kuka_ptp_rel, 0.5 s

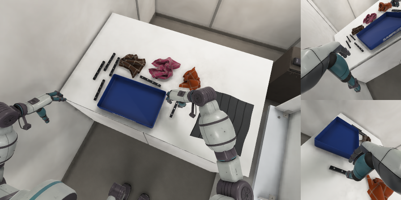R joints 87 31 -54 90 84 -76 -37, 763 -27 885, 0 1 -100, 11 99 1, 36, tips 21 30 153, 30 86 155, 6 86 154. L joints -5 49 62 136 72 -89 8, 407 545 987, 0 0 -100, -100 0 0, 119, tips 21 13 152, 30 -130 154, 6 -130 154. Torso joints 405. Base. Camera 404 -83 1847, 30 20 -93, 45 -89 -4

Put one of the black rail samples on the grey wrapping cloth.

R: PTP_REL {A1 0.47, A2 -1.30, A3 0.01, A4 -4.18, A5 2.93, A6 -2.30, A7 -8.16}
R: GRIP(36.4)
